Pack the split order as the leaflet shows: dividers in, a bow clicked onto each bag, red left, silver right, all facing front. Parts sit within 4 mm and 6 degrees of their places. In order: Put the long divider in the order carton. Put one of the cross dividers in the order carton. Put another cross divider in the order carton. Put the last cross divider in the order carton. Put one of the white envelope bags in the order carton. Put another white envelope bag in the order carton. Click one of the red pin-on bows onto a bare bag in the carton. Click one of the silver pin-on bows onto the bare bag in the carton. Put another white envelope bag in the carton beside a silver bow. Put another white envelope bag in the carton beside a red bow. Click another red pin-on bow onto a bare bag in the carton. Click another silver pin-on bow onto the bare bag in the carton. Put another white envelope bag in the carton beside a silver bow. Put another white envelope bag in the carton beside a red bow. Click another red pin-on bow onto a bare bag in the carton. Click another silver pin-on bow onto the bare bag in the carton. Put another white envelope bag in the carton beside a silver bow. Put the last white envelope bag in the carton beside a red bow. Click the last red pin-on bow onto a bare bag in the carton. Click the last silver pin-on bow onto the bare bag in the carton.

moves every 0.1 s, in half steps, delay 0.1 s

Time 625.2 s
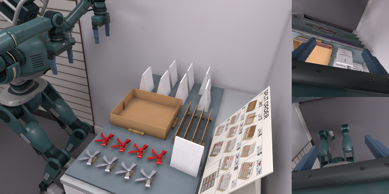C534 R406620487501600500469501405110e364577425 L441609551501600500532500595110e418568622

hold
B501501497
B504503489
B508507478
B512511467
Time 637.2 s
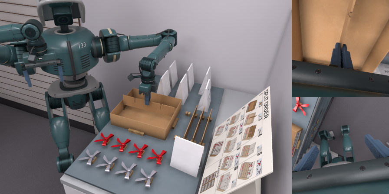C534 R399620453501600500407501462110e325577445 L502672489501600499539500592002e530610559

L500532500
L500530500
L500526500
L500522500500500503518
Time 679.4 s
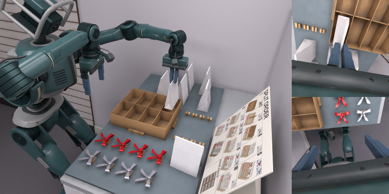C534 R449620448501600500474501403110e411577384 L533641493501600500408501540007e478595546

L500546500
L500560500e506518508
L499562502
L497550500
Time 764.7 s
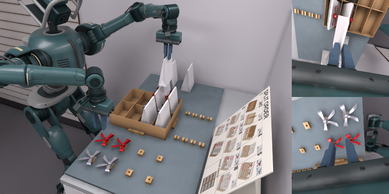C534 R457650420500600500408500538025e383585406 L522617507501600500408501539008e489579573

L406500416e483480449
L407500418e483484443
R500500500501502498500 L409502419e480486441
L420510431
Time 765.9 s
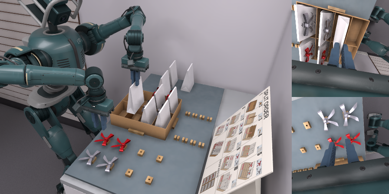C534 R457650420501600500408501539025e383585406 L487636477500600500408501539008e485579552

hold
hold
hold
L500506503
L500514503
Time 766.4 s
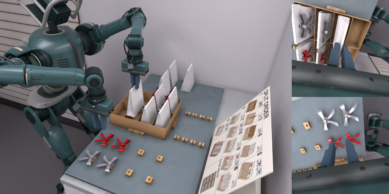C534 R457650420501600500408501539025e383585406 L487639477500600499408501539008e486580552

L500524503e500502500
L500530500
L498546499
L498560499
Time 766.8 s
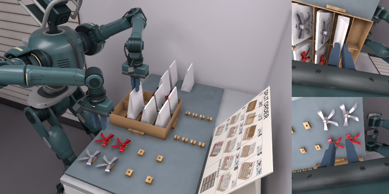C534 R457650420501600500408501539025e383585406 L487644477500600499408501539008e486581552

L500562500
L500550500
L500534500
L500522500500500500518
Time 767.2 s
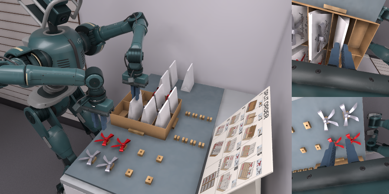C534 R457650420501600500408501539025e383585406 L487656477500600499408501539008e489587551

L500510500
hold
hold
hold
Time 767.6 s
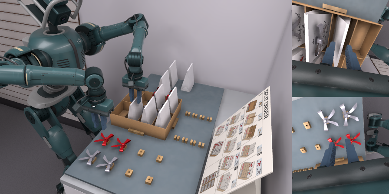C534 R457650420501600500408501539025e383585406 L487659477500600499408501539026e489588551

hold
R501500498498500499500 L500492500
R503498500 L502480501
L506468508501500498500
L516460519501500498504
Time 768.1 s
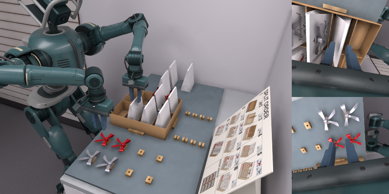C534 R457649420502600500408502539025e383585406 L487657477500600499408501539026e489587551

L533462539504498498500
L550470556507498498500
L565482574510500495500e507488553
L576492586510500495500e507492559
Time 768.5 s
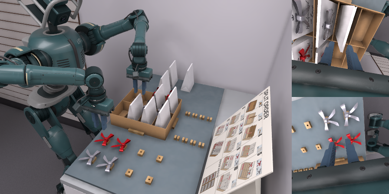C534 R457649420502600500408502539025e383585406 L495649486502600503408501539030e490583561

L579496592511500496500
L582498592512500495500
L582498592512500495500
L581498590512500495500
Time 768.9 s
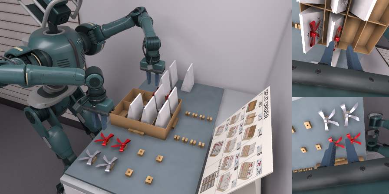C534 R457649420502600500408502539025e383585406 L510648503505599510408501539030e491584571

L581498590511500496500e500504543
L581498590511500496500
L581496593512500495500
L581498593512500495500
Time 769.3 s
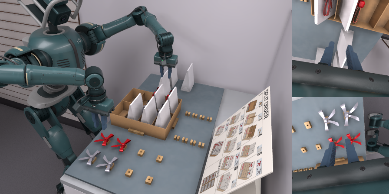C534 R457649420502600500408502539025e383585406 L527647522508598517408501539030e492585580

L581498590512500495500
L581498590512500495500
L581496590512500495500e501508511
L579496589511500493500e503512508
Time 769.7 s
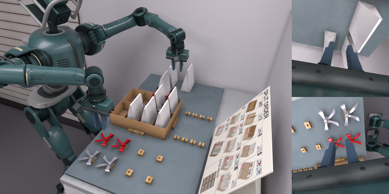C534 R457649420502600500408502539025e383585406 L545647541512596526408501539030e492588586

L571502580510500495500e508524507
L559510569508500497500e510530503
L543516548505500497500e507520498
L526518528505500497500
